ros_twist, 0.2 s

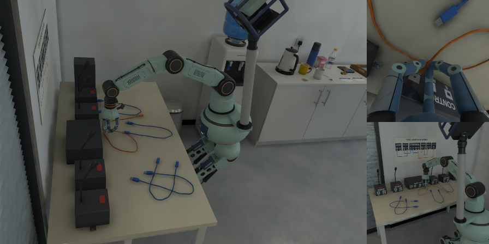R 624 71 800, 0 0 -100, -9 100 0, 6, tips 0 -14 147, 7 6 144, -6 7 144. Base. Camera 824 1492 1821, -34 -77 -54, -94 31 14

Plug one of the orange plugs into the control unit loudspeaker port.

twist: {linear: {x: 0.015, y: -0.003, z: -0.001}, angular: {x: -0.01, y: 0.03, z: 0.02}}
gripper: {position: 0.000}
thumb: {thumb_x: 0.000, thumb_y: 0.000, thumb_z: 0.000}
index: {index_x: 0.000, index_y: 0.000, index_z: 0.000}
middle: {middle_x: 0.000, middle_y: 0.000, middle_z: 0.000}
cmd_vel: {linear: {x: 0.000, y: 0.000}, angular: {z: 0.00}}
